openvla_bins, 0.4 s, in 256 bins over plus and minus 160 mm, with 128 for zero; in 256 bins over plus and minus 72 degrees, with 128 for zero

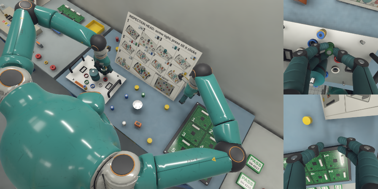R 219 18 881, -2 43 90, 71 -63 32, 30, tips 0 -24 145, 12 23 147, -12 23 147. L -208 -132 1001, -7 40 91, 89 45 -13, 6, tips 0 11 144, 12 -12 146, -12 -11 146. Base. Camera 897, 2 -43 -90

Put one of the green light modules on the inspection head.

128 128 128 128 128 128 60 128 128 128 128 128 128 128 128 128 127 132 134 128 128 128 0 128 128 128 128 128 128 128 128 128 128 128 128
